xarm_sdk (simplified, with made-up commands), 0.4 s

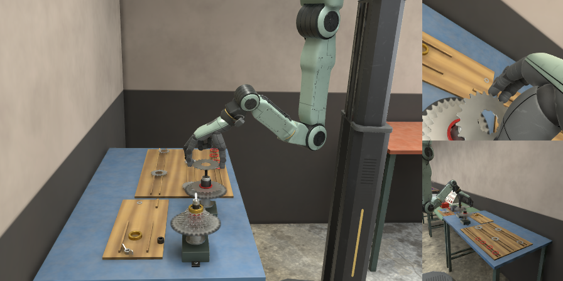R 435 180 198, 2 -2 -100, 100 -6 2, 89, tips 20 0 149, 30 109 150, 8 109 150, -13 51 71. Base. Camera 297 1452 678, 9 -95 -30, -99 -10 2
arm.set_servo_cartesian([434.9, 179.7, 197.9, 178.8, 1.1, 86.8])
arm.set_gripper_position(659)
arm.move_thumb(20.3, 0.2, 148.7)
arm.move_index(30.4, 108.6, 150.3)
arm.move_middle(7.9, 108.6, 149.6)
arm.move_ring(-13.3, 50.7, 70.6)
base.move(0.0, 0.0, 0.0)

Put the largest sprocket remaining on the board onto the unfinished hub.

arm.set_servo_cartesian([432.3, 191.7, 170.1, 179.0, 0.7, 86.9])
arm.set_gripper_position(549)
arm.move_thumb(19.8, 6.2, 149.1)
arm.move_index(30.0, 104.9, 150.6)
arm.move_middle(7.9, 106.4, 149.8)
arm.move_ring(-13.2, 50.3, 71.0)
